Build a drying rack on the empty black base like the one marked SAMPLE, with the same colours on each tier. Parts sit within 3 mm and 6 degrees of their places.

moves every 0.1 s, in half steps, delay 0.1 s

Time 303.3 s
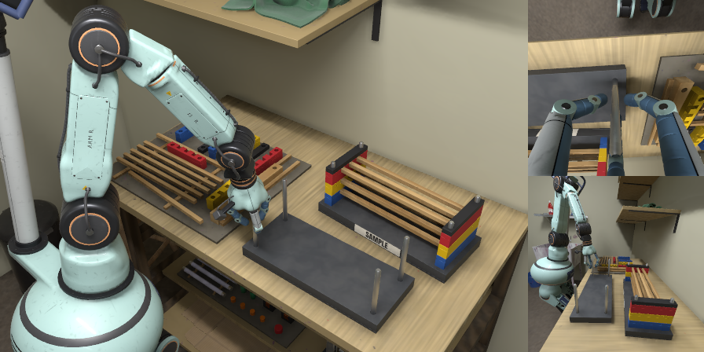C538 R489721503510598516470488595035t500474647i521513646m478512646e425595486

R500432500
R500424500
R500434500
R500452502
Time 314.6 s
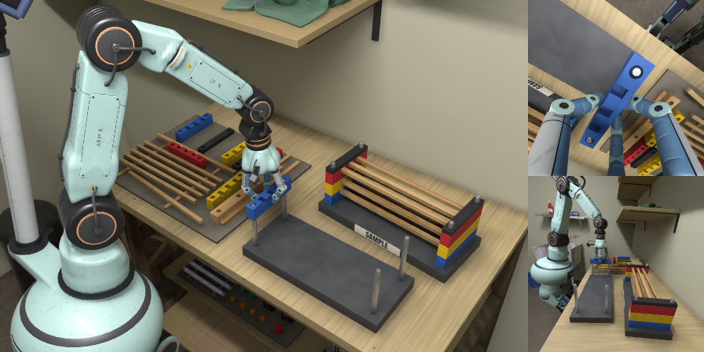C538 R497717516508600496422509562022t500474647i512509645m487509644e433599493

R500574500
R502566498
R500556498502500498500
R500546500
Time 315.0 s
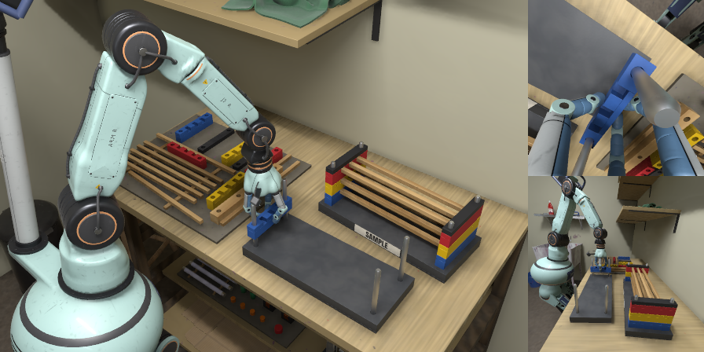C538 R497734516508600497423508563022t500474647i511510645m487510644e442603497

R500534500
R498518500
hold
hold
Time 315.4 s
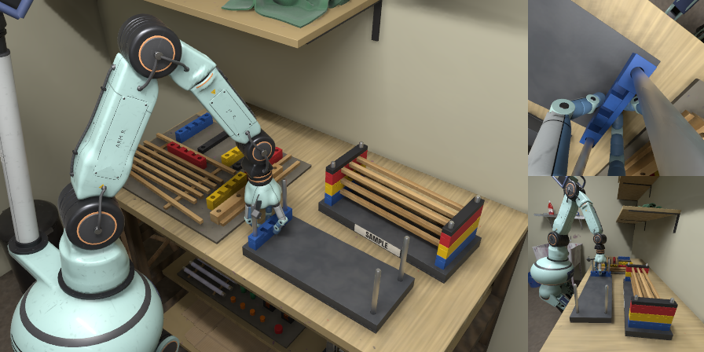C538 R497739516509600497423508563021t500474647i511510644m487510644e445605499

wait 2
Rt500505498i498496499m502497499
Rt500501500i500499500m500499500
Rt500498500i502501500m498501500
R502502500t500496500i504502500m496502500
Rt500494499i511505500m491504500
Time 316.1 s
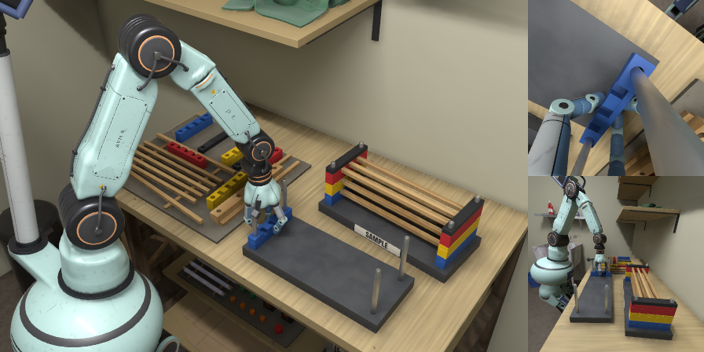C538 R497739516509600497423508563024t500472647i512510645m487510644e445605499

R500500500i513505501m489504501
Rt500500499i510503502m492503502
Rt500503500m495502502
R500494500
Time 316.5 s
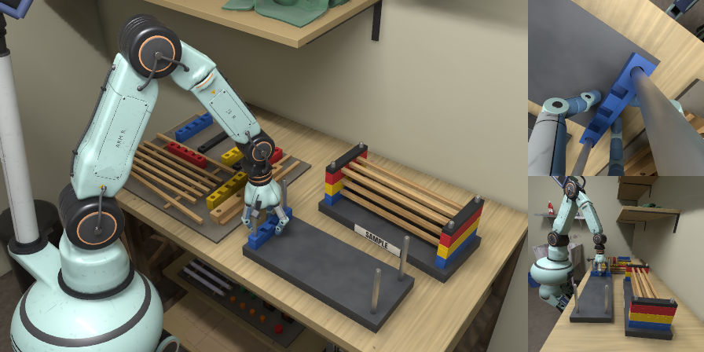C538 R497739516509600497423508563042t500468646i524515646m477514646e445605499

R500480500i501500500
R500466500i501500500m499500500
R500456500
R500456500
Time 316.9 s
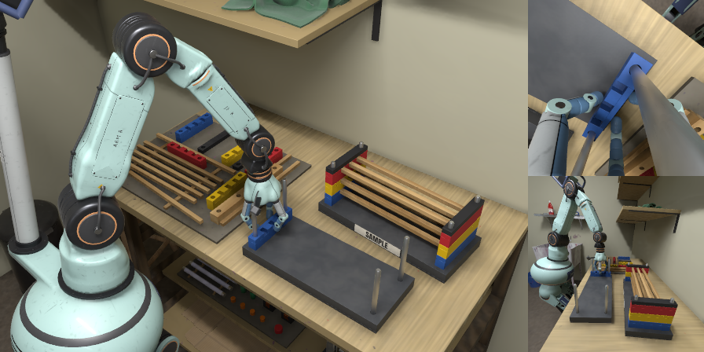C538 R497732516509600498423508563042t500471647i525515646m475515646e440603496

R500466500
R500478500
R500490500
hold
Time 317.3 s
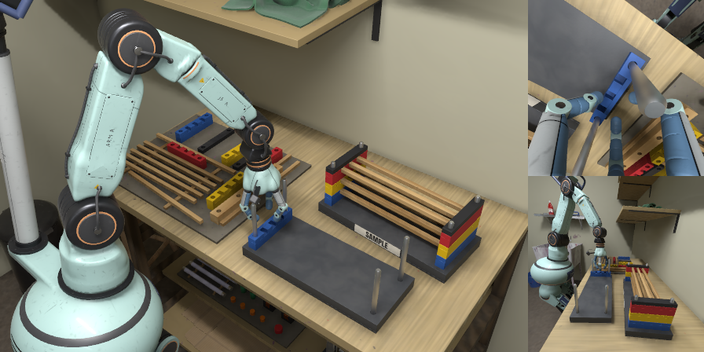C538 R497727516509600498423508563042t500471647i525515646m475515646e437601494

hold
R491494521t500498500i502501500m498501500
R478490547500502502500
R465492573
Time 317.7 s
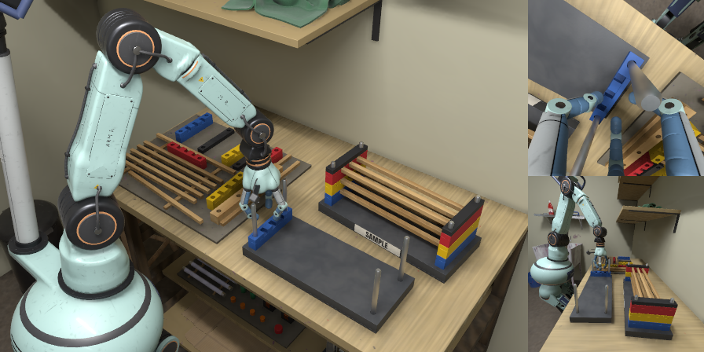C538 R495726521508600497423508563045t500469647i526515646m474515646e436600495

R455500590500502502500
R452504599
R452506601502502502500
R450508599502502504500
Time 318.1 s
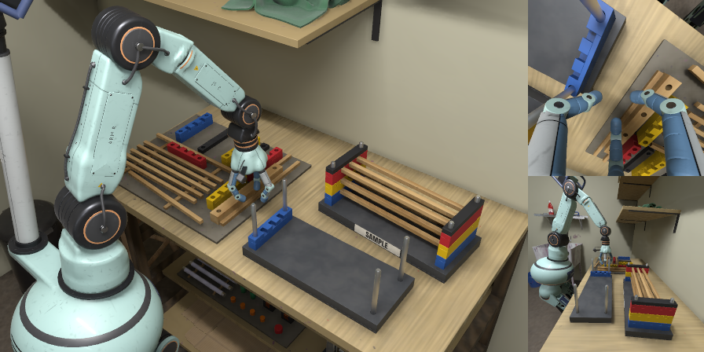C538 R486726539508600497424508564047t500469647i527516646m473516646e435602502

R450508601502502504500
R450508601
R451508603
R451508603502500502500
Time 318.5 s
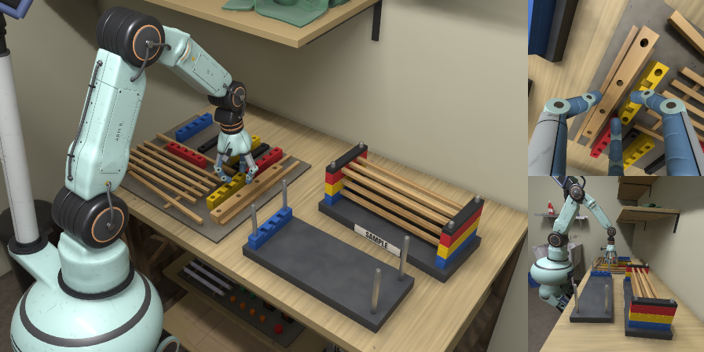C538 R475728560506600498424506565047t500469647i527516646m473516646e435606512

R450506601502500504500
R450504599
R450504601
R450504601502498502500
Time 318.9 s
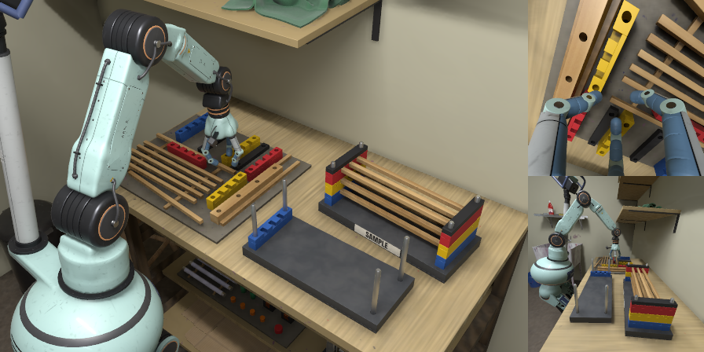C538 R464729583505600498424505565047t500469647i527516646m473516646e433613523

R452502601502498504500
R452500601502498504500
R451500603
R452498601502498502500
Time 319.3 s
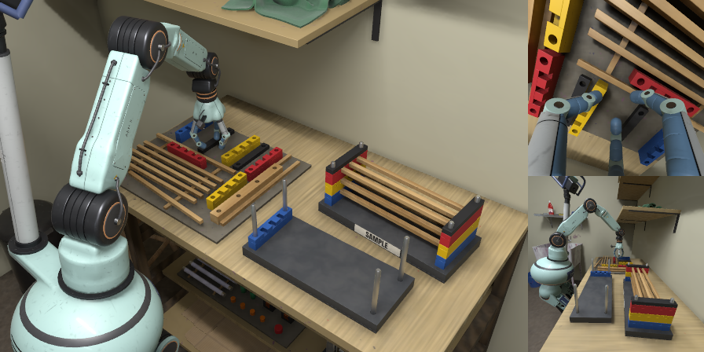C538 R454729605503600499424503564047t500469647i527516646m473516646e431622536

R452498601
R452498601502498502500
R452498601504500503500
R452500601
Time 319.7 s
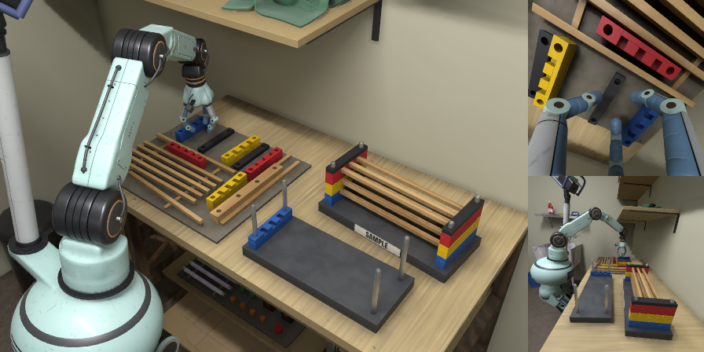C538 R443728627502600499423502564047t500469647i527516646m473516646e426636549

R457502594502500502500
R465508575
R478512549
R491506525
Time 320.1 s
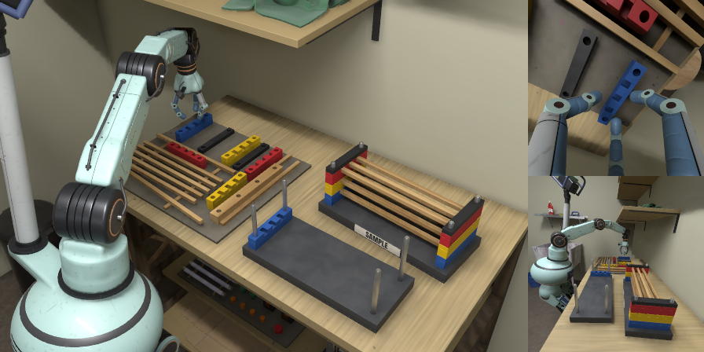C538 R434730645501600500423501564047t500469647i527516646m473516646e422656560

R499502508
hold
hold
R500522498
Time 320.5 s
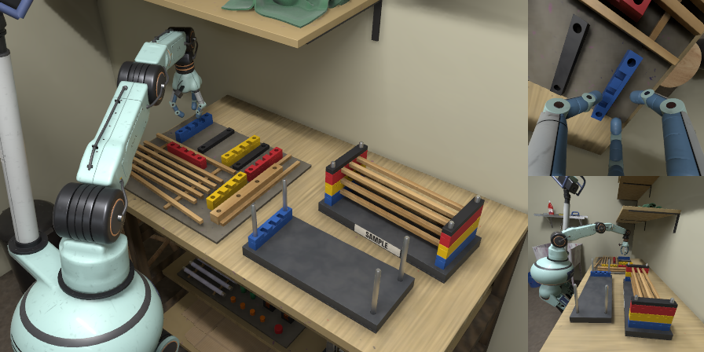C538 R434730646501600500423500564047t500469647i527516646m473516646e422658560

R498542496
R498548496
R500544498
R502542500
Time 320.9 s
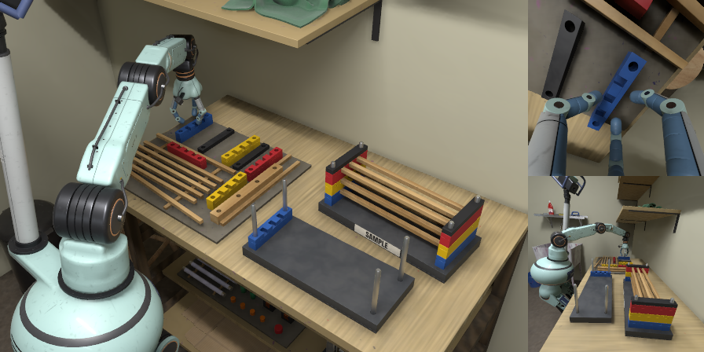C538 R434738645501600500423500564047t500469647i527516646m473516646e422659561

R500536500
R500520500
R500506500
hold
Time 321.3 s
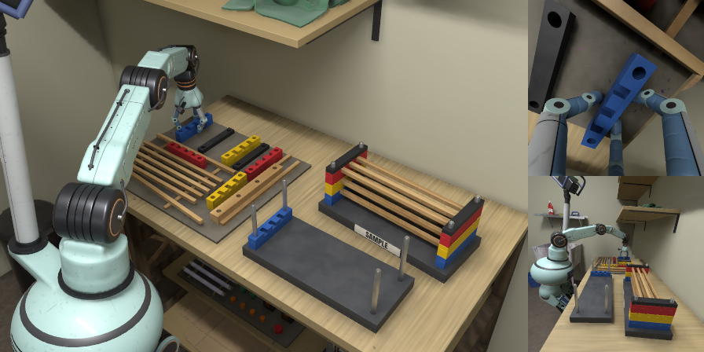C538 R434744645501600500423500564047t500469647i527516646m473516646e422662561

Rt500505500i496498500m504498500
hold
Rt500505500i496498500m504498500
Rt500505500i496497500m504498500
Rt500505500i496497500m504498500
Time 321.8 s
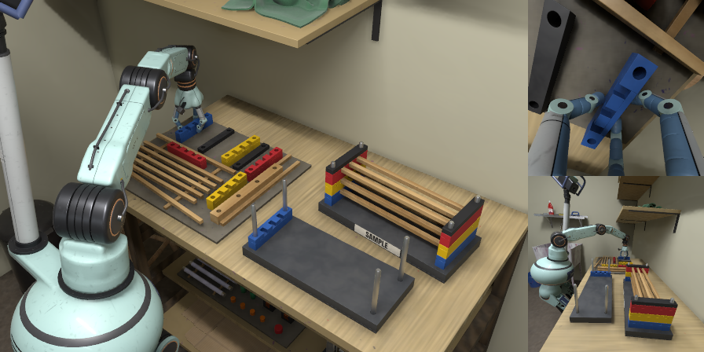C538 R434744646501600500423500564038t500474647i523514646m477514646e422661561

Rt500503500i496497500m504497500
Rt500500499i500499500m504497500
Ri501500500m504497500
Rm505496500
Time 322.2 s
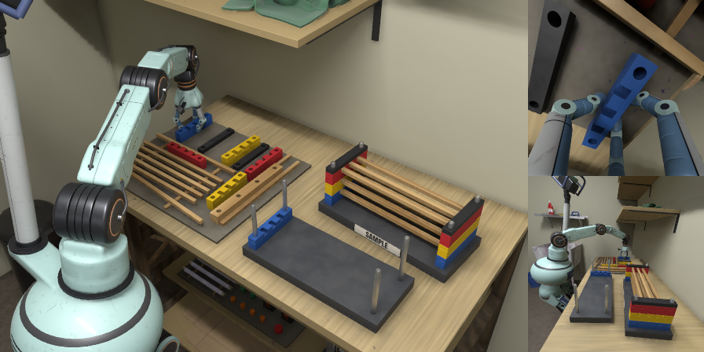C538 R434744646501600500423500564033t500474647i522513647m481512647e422661561

Rt500501500m505496500
Rt500503499i496498498m503497498
Rt500507498i492495497m506496496
Rt500510496i488493495m509494494
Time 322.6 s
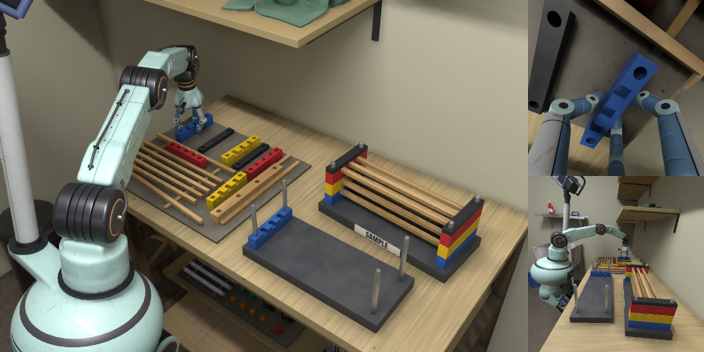C538 R434744645501600500423500564031t500474647i521512646m483511647e422661561

Rt500510496i491494496
R500498500t500511496i495494497m506493496
R500486500t500510497i495494498m506493497
R500470500t500509497
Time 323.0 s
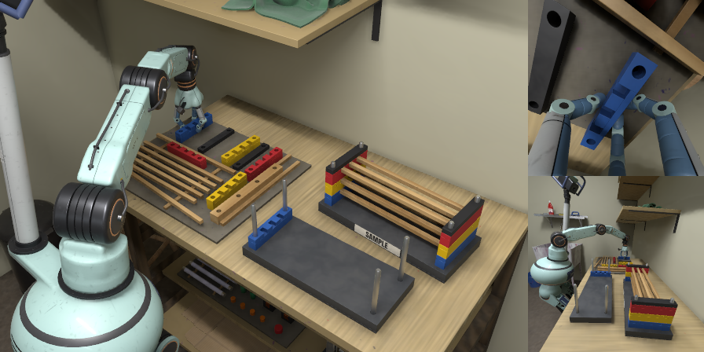C538 R434744645501600500423500564024t500475646i515511644m487511645e422661561

R500460500
R500456500
R500462500500500502500
R500472500
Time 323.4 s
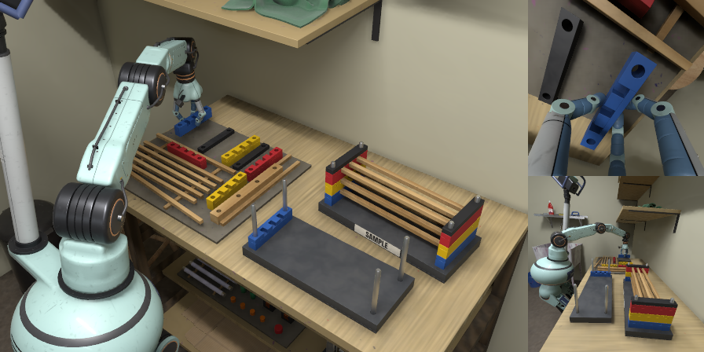C538 R434735646501600501423500564022t500475647i514510645m488510645e422657560

R500484500
hold
hold
hold
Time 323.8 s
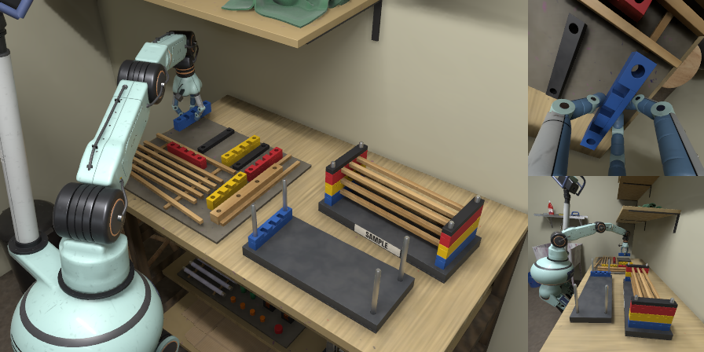C538 R434733646500600501423500564022t500475647i514510645m488510645e422657560

R512490480500510500500
R525478459500524500500
R538472433500536500500
R546474414500546500500
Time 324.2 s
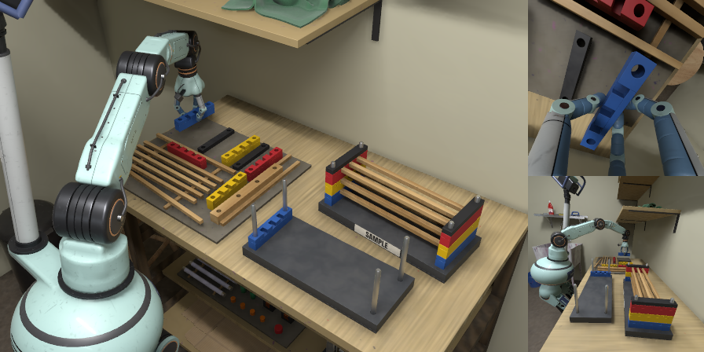C538 R440729635500600501437499578022t500475647i514510645m488510645e425644554

R550478403500550500500
R550478403500552502500
R550480401498552502500m503493497
R550480403498552500500
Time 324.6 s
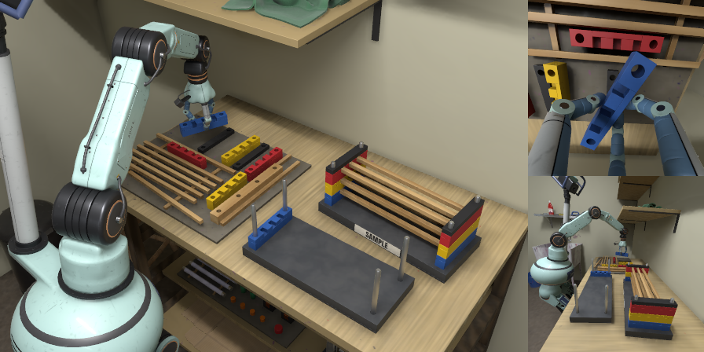C538 R449725617499600502467498594022t500475647i513510645m488510645e430625539

R552480403498552500500
R550480403498550502500
R550478403498550502500
R550476405498550500500
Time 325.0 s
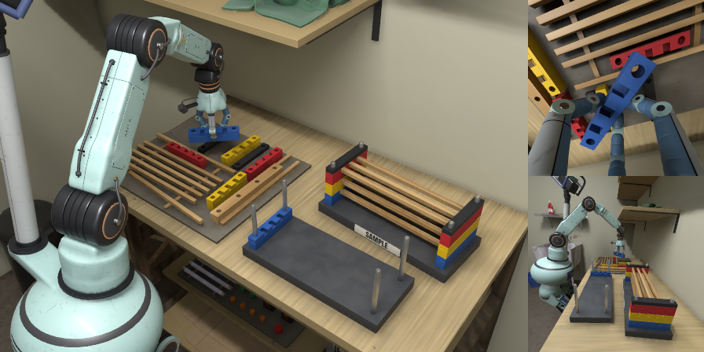C538 R460720595499600502505498600022t500475647i513510645m488510645e433613524

R551476407498550500500
R549474407500548502500
R548472405500548502500
R550470403498548502500t500510496i497494497m503492497
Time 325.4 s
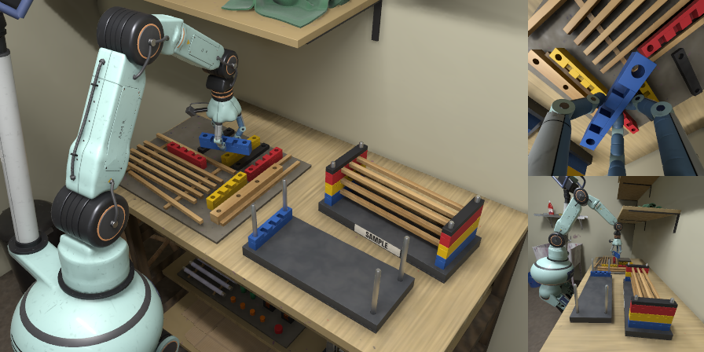C538 R472714572499600504545497589022t500475647i513510645m488510645e433605511

R549470407498546502500
R551470409498546500500
R553470407498546500500i496495498m505494497
R553470409498544502500
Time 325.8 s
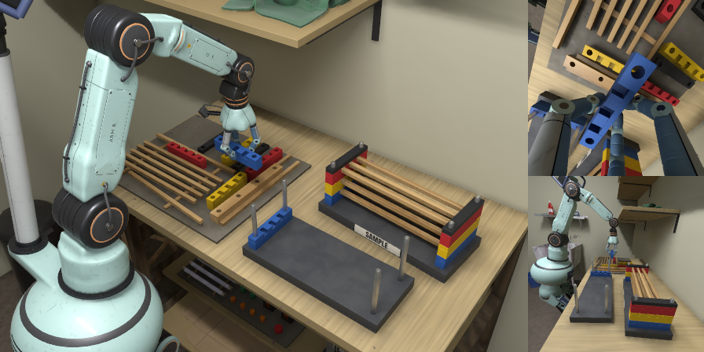C538 R482708555499600504570498572022t500475647i513510644m488510645e431600499

R557470408498546502500
R561472410498546502500
R562476414498544502500
R564478415496542502500
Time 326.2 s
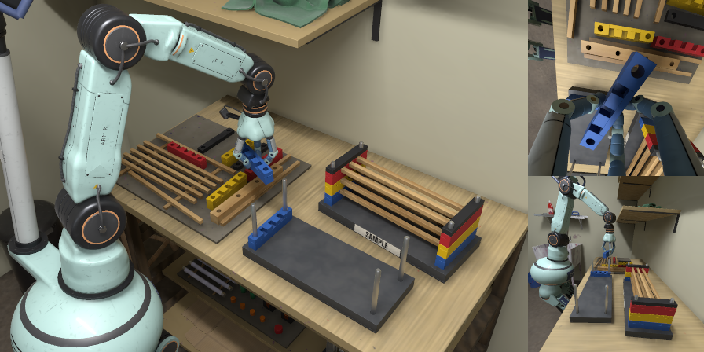C538 R496702532498600504591500540022t500475647i513510644m488510645e430598493

R566482415496542501500
R568486415498542500500
R572488416498542502500
R574492416498542502500
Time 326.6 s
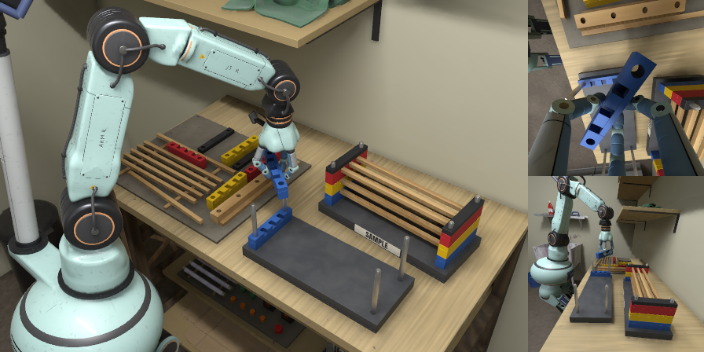C538 R509699516497600504599502514022t500475647i513510644m488510645e435599491

R574494418498542500500
R573496420498542500500
R574500418498544502500
R577502420498542502500
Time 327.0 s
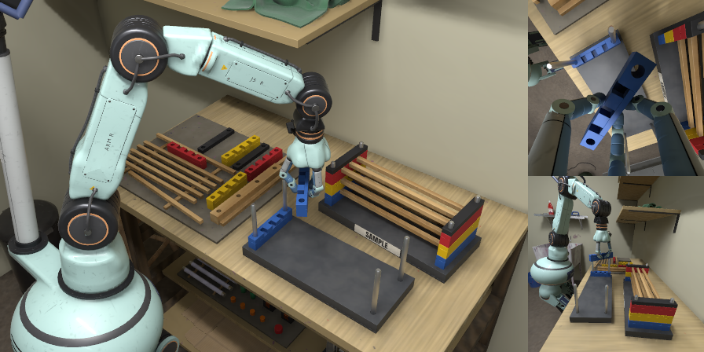C538 R525698498497600505598504481022t500475647i513510644m488510644e446603487

R577504420498542502500
R573506420498542500500
R571510421498542500500
R567512425498540502500
